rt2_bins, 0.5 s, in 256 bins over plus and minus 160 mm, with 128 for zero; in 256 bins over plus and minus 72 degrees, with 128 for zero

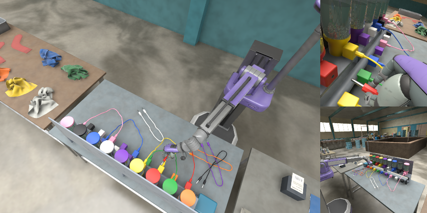R 850 -236 170, 41 3 -91, 7 -100 0, 0, tips 16 37 122, 16 62 122, 7 32 70, -8 29 64, -17 31 56. Base. Camera 1213 -127 1309, -50 -26 -83, -54 84 6

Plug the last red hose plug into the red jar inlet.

0 146 128 118 128 128 128 255 126 121 132 127 136 131 128 128 128 128 128 128 128 128 128 128 128 128
